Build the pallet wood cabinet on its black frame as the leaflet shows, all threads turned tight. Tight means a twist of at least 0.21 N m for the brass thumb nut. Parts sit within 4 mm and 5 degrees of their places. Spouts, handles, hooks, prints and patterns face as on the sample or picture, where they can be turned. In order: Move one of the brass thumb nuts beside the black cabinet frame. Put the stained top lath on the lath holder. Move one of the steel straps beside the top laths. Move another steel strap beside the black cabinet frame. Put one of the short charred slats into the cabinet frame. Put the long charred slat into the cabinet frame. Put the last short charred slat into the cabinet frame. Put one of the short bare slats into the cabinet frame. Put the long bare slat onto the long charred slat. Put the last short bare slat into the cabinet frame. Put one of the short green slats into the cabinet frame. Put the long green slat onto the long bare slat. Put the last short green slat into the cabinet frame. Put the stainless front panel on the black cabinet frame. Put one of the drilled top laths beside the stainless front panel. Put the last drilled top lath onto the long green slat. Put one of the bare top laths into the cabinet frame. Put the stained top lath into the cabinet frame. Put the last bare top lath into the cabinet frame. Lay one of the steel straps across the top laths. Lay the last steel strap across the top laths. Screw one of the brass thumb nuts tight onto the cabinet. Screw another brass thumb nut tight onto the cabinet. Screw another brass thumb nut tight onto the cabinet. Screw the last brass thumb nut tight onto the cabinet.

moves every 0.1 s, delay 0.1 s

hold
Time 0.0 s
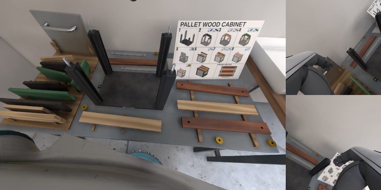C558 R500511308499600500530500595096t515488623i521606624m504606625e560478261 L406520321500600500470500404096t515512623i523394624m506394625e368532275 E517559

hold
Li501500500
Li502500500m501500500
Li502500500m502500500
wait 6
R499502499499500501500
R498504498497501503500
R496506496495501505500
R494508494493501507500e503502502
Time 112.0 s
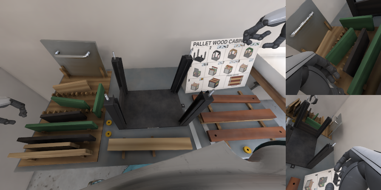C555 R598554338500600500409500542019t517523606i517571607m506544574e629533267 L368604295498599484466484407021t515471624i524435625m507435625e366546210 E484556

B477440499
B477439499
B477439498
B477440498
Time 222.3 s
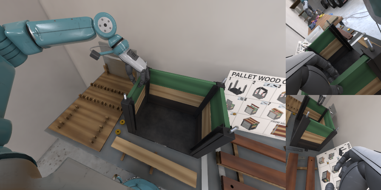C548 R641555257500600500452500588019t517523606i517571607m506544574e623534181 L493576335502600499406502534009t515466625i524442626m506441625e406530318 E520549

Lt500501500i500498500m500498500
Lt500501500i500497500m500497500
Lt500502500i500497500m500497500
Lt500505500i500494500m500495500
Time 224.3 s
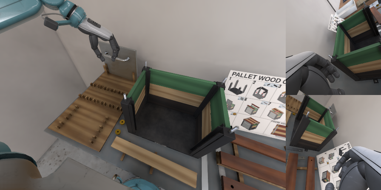C548 R641555257500600500452500588019t517523606i517571607m506544574e623534181 L461557354501600500403501477026t515474625i524433626m506433626e388526304 E520549

L465516521500482500500
L470522517500483501500
L475526514500484501500
L483525510500488500500
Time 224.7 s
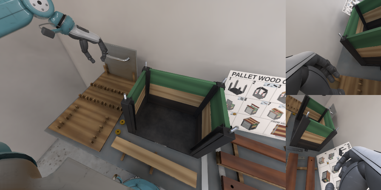C548 R641555257500600500452500588019t517523606i517571607m506544574e624534181 L447565362501600499412501453026t515474625i524433626m506433626e382530298 E520549

L490520506500493500500
L496511502
hold
L501500500501500500500
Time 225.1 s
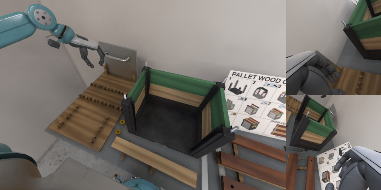C548 R641555257500600500452500588019t517523606i517571607m506544574e623534181 L443572364501600499417501444026t515474625i524433626m506433626e380533296 E520549

hold
hold
L500500500 B500500499
B499503492
B498508478
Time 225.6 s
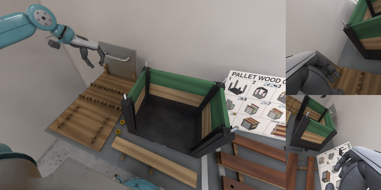C548 R641555257500600500452500588019t517523606i517571607m506544574e623534181 L443572364501600500417501444026t515474625i524433626m506433626e380533296 E520549

B497515462
B497520449
B496524440
B496526434
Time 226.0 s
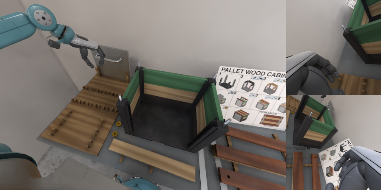C548 R641555257500600500452500588019t517523606i517571607m506544574e623534181 L443572364501600500417501444026t515474625i524433626m506433626e380533296 E520549

B496527432
B496526434
B496523440
B496519450
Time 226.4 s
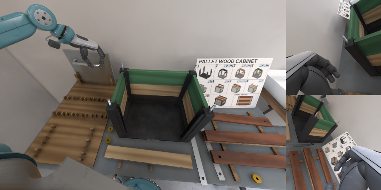C548 R641555257500600500452500588019t517523606i517571607m506544574e623534181 L443572364501600500417501444026t515474625i524433626m506433626e380533296 E520549

B497514463
B498509478
hold
hold
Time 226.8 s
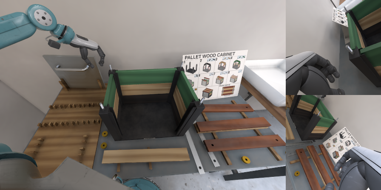C548 R641555257500600500452500588019t517523606i517571607m506544574e624534181 L443572364501600500417501444026t515474625i524433626m506433626e380533296 E520549

hold
hold
hold
L497492501500498500500
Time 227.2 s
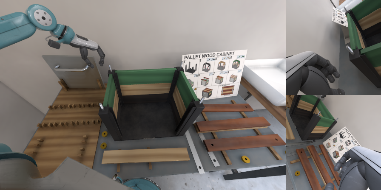C548 R641555257500600500452500588019t517523606i517571607m506544574e623534181 L443572364501600500417501444026t515474625i524433626m506433626e380533296 E520549

L494483503500495500500
L487476507500491500500
L480474510500486500500
L473476513500483500500
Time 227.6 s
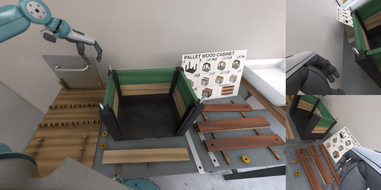C548 R641555257500600500452500588019t517523606i517571607m506544574e623534181 L440565366501600500421501439026t515474625i524433626m506433626e380532295 E520549

L469479516500483501500
L465484519500483501500
L463488520500483500500
L461493521500483500500
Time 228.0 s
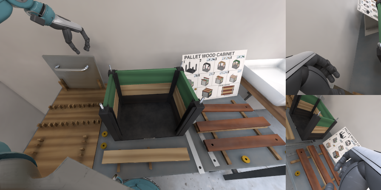C548 R641555257500600500452500588019t517523606i517571607m506544574e623534181 L427556373501600500439501421026t515474625i524433626m506433626e379531295 E520549

L460498522500483501500
L460504522500483501500
L460508522500483501500e504497504
L464513521500483501500e505497505
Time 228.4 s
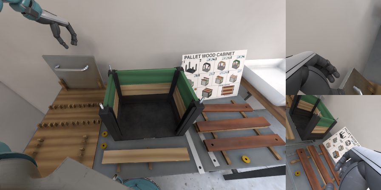C548 R641555257500600500452500588019t517523606i517571607m506544574e623534181 L410555382501600500461500408026t515474625i524433626m506433626e380530296 E520549

L469518520500483501500e504500505
L474524518501483501500e503503505
L478527515501485500500
L486525509500490500500
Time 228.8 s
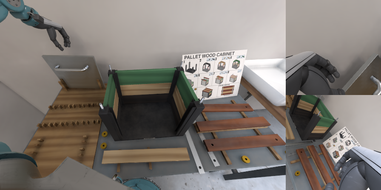C548 R641555257500600500452500588019t517523606i517571607m506544574e623534181 L396563391500600500486500401026t515474625i524433626m506433626e382530298 E520549

L494521505
L499512502
L500505500501499500500
hold
